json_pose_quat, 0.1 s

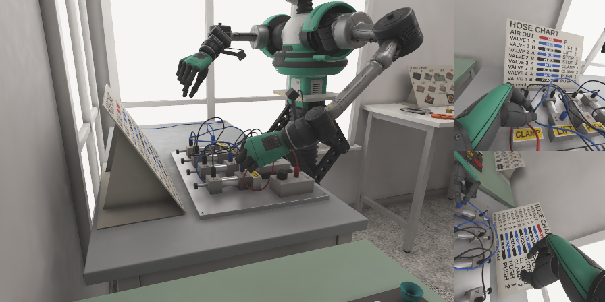R 524 215 237, 37 -5 -93, 60 77 19, 14, tips 15 26 125, 15 68 125, 6 43 74, -10 40 66, -22 39 59. L 427 457 92, 15 -72 -67, -98 -17 -4, 0, tips 17 -39 126, 17 -53 126, 6 -44 74, -10 -40 66, -21 -39 59. Base. Camera 698 1172 365, -28 -91 -31, -95 30 0
{"right": {"position": [0.524, 0.215, 0.237], "rotation": [0.184, 0.335, 0.923, 0.039], "gripper": 0.014, "thumb": [0.015, 0.026, 0.125], "index": [0.015, 0.068, 0.125], "middle": [0.006, 0.043, 0.074], "ring": [-0.010, 0.040, 0.066], "little": [-0.022, 0.039, 0.059]}, "left": {"position": [0.427, 0.457, 0.092], "rotation": [0.246, 0.696, -0.593, 0.320], "gripper": 0.000, "thumb": [0.017, -0.039, 0.126], "index": [0.017, -0.053, 0.126], "middle": [0.006, -0.044, 0.074], "ring": [-0.010, -0.040, 0.066], "little": [-0.021, -0.039, 0.059]}, "base": [0.000, 0.000, 0.000]}

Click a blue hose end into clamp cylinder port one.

{"right": {"position": [0.526, 0.217, 0.236], "rotation": [0.183, 0.335, 0.923, 0.038], "little": [-0.021, 0.039, 0.059]}, "left": {"position": [0.424, 0.457, 0.077], "rotation": [0.247, 0.698, -0.594, 0.315], "thumb": [0.016, -0.054, 0.122], "index": [0.019, -0.041, 0.122], "middle": [0.006, -0.044, 0.071], "ring": [-0.010, -0.041, 0.064], "little": [-0.021, -0.039, 0.058]}}
